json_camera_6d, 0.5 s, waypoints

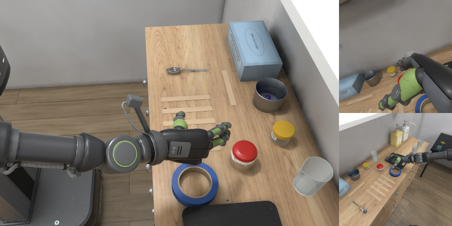R 74 22 653, 34 -37 86, 93 29 -24, 83, tips 16 -2 113, 26 100 110, 7 102 114, -12 46 64, -26 44 58. Camera 698, 0 -61 -79
{"arm": {"position": [0.074, 0.022, 0.653], "rotation": [0.160, -0.881, -0.444, 0.928, 0.288, -0.235], "gripper": 0.083, "thumb": [0.016, -0.002, 0.113], "index": [0.026, 0.100, 0.110], "middle": [0.007, 0.102, 0.114], "ring": [-0.012, 0.046, 0.064], "little": [-0.026, 0.044, 0.058]}}

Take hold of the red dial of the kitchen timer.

{"arm": {"position": [0.141, 0.111, 0.656], "rotation": [0.385, -0.872, -0.301, 0.797, 0.479, -0.369], "gripper": 0.083, "thumb": [0.016, -0.002, 0.113], "index": [0.026, 0.100, 0.110], "middle": [0.007, 0.102, 0.114], "ring": [-0.012, 0.046, 0.065], "little": [-0.026, 0.044, 0.058]}}
